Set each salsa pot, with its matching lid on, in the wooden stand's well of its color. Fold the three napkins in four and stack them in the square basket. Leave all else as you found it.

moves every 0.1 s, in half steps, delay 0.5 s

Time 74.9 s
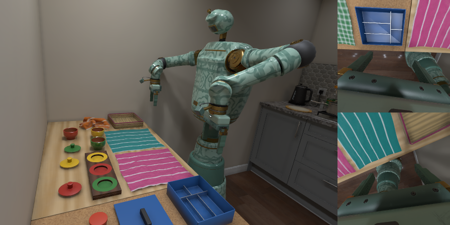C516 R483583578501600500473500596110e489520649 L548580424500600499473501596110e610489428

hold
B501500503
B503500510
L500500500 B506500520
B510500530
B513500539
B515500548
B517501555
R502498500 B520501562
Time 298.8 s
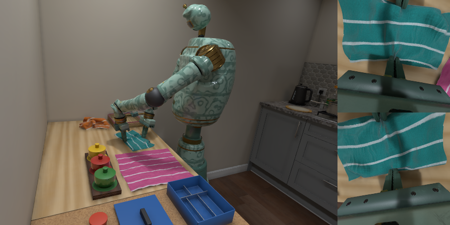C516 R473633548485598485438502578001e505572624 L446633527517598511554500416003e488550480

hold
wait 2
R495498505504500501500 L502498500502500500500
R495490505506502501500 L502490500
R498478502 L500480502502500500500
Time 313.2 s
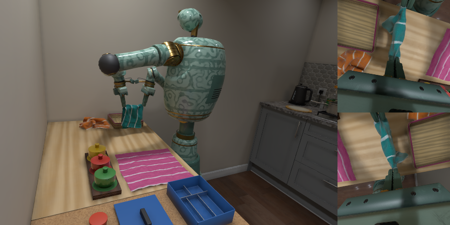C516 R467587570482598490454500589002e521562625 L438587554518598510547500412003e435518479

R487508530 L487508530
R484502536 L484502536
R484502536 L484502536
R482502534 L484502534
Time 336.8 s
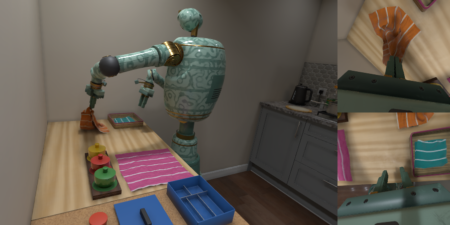C516 R463589570474595483444500583033e523563629 L391589545477597508585524454002e435520479

L523452482508480503500
L523450482508480503500
L523454484508480503500
L521458485508482503500
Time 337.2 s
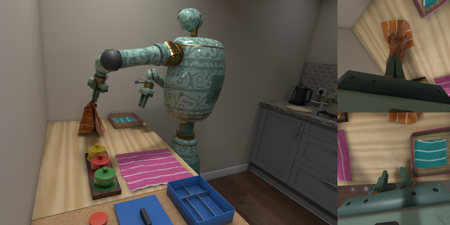C516 R463589570474595483444500583033e523563629 L396578541473596510591529470002e439513472

L516468488506488503500
L511480494502492500500
L505490497
hold
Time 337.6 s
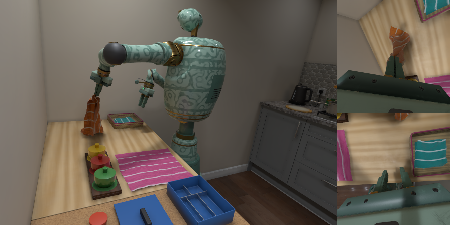C516 R463589570474595483444500583033e523563629 L401567537468594511593533486002e444506465

hold
hold
hold
hold
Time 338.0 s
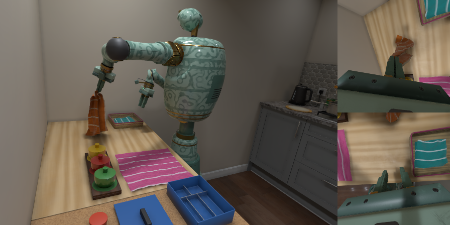C516 R463589570474595483444500583033e523563629 L404561535466593511594535496002e447501462

hold
L502500500
hold
hold
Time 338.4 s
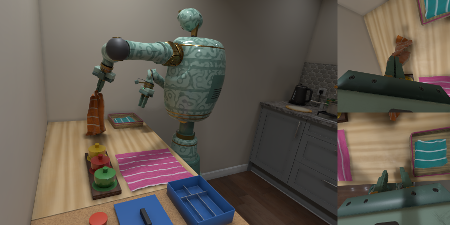C516 R463589570474595483444500583033e523563629 L404561535466593511594535495002e448501462

hold
hold
hold
hold
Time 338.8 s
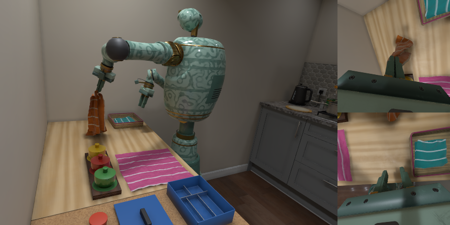C516 R463589570474595483444500583033e523563629 L404561535466593511594535495002e448501462

hold
hold
hold
hold
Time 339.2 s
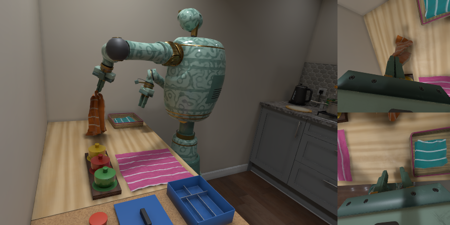C516 R463589570474595483444500583033e523563629 L404561535466593511594535495002e448501462

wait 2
L500500502
R502500502 L499500504 B500500501
R501500504 L499498506 B500500502
R501498506500502500500 L500498510502502502500 B499501504
R501498508 L500500512 B499501505
R501500508500502500500 L498500512500502500500 B499501506
R500500510500504500500 L495498515500504500500 B499501508
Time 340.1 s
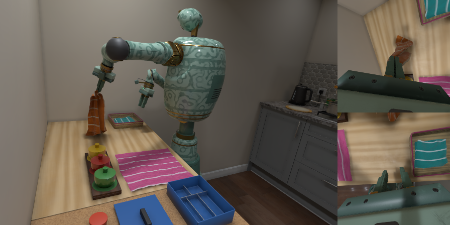C516 R463589570474595483444500583033e523563629 L404561535466593511594535495002e447501462

R500500514 L496498522500504500500 B499501509
R502500514500504500500 L496500524500504500500 B499501510
R502498514500504500500 L496500526500504500500 B499501511
R501498516500506500500 L495498528500504500500 B499501512
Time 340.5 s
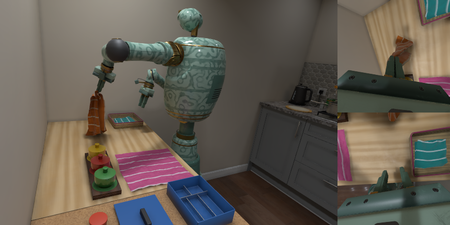C516 R463589570474595483444500583033e523563629 L404561535465593512593536496002e447502461

R501500520500506500500 L495498530500506500500 B499501513
R502500523500506500500 L495500532500506500500 B498502514
R503498521500506500500 L494500534500506500500 B498502515
R501500520500506500500 L494498536500506500500 B498502516
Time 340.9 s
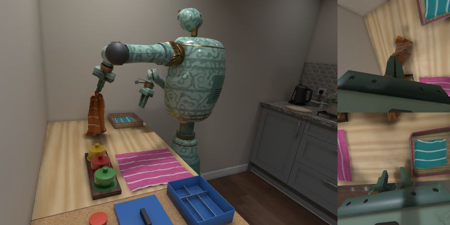C516 R463589570474595483444500583033e522564630 L404562535465593512593535496002e447505461

R500500524500506500500 L493498539500506502500 B498502517
R501500529500508500500 L493498543500508502500e475512530 B498502518
R501500529500508500500 L495500544500508500500 B498502519
R502500527500508500500 L493498543502508500500 B497502520
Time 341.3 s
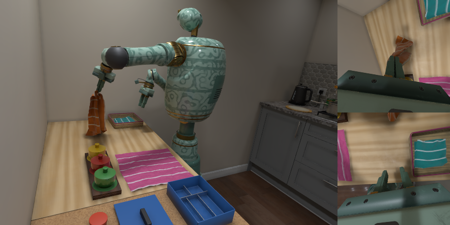C516 R463589571474595482444500583033e521564631 L404562535466593511594535495002e447509461

R501498529500508500500 L492500545502508500500 B497503520
R503498531500508500500 L492498547500508500500 B498503521
R503500531500510500500 L491498551500510500500 B498503522
R501502533500510500500 L491500553500510500500 B497502523
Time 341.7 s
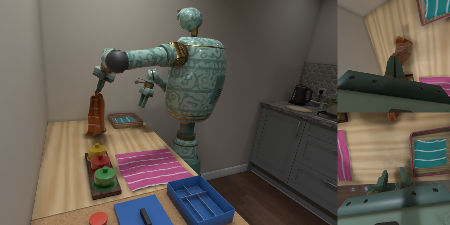C516 R463589571474595482444500583033e519565632 L404561536465593511593535495002e447513462

R503500533500508500500 L493500552500508500500 B497502523
R505498533500508500500 L493498552502508502500 B497503523
R503500533502510500500 L491498553500510502500 B497503523
R501500533502510500500 L489500555500510500500 B497503524
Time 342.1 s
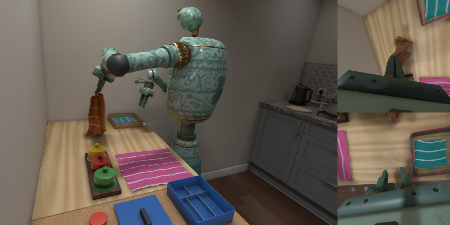C516 R463589570474595482444500583033e517565633 L404561535466593512594535495002e448517462

R500500536500510500500 L490498557500510500500 B497503525
R502498537500510500500 L493498556500510500500 B497503525
R502500535500510500500 L493498556502510500500 B497503524
R503500533500510500500 L491498555502510500500 B497503524
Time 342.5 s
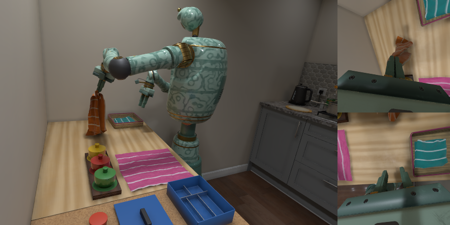C516 R464589571474595482444500583033e515566635 L404561536465593512593535496002e450520463

R502500535500510500500e517504521 L491500555500510502500 B497503525
R502498537500510500500e517504521 L491500555500510502500 B497503525
R502500535500510500500e516500523 L490498557500510500500 B497503525
R502500535500510500500e514498525 L490498557500510500500 B497503524
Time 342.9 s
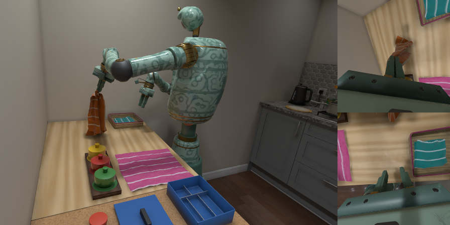C516 R463589571474595483444500583033e513566636 L404561536466593511594535495002e452522465

R502500535500510500500 L493498556502510500500 B497502524
R502500535500510500500 L493500554502510500500 B497502524
R503498533500510500500 L491498551500508502500 B497503524
R503500533500510500500 L491498551500508502500 B498503523
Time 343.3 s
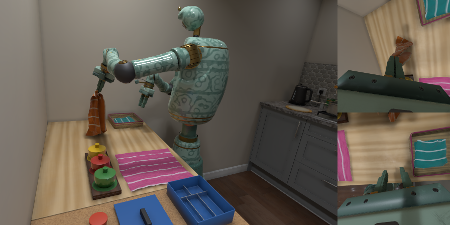C516 R463589571474595482444500583033e511566637 L404562536465593511593535495002e455523466

R501500533502508500500 L492498549500510500500 B498503522
R501500533502508500500 L491500551500510500500 B497503522
R501498531500508500500 L492500549502508500500 B497502521
R503498529500508500500 L494498546502508500500 B497502521
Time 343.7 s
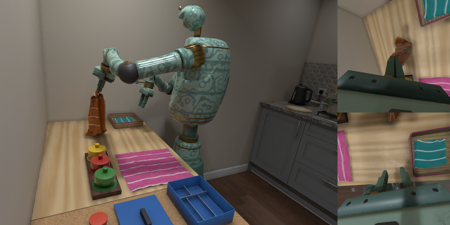C516 R463589571474595482444500583033e509566639 L404562536466593512594535495002e459524468

R503500529500508500500 L494498546500508502500 B498502520
R502500527500508500500 L493498543500508502500 B498503519
R500500524500508500500 L491498541500508500500 B498503518
R502500525500508500500 L493498539500506500500 B498502518
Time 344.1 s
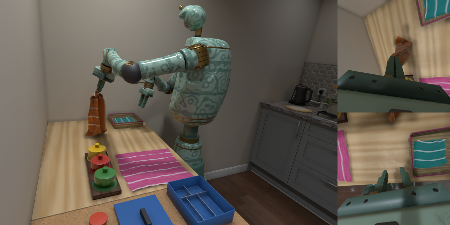C516 R463589571474595483444500583033e506565640 L404562536466593511594535495002e462524470

R502498523500506500500 L496498538500506500500 B498501517
R502500525500506500500 L496498536500506500500 B498502516
R500500522500506500500 L494500534502506500500 B498502514
R501500518500506500500e512500512 L495500530502506502500 B498502513
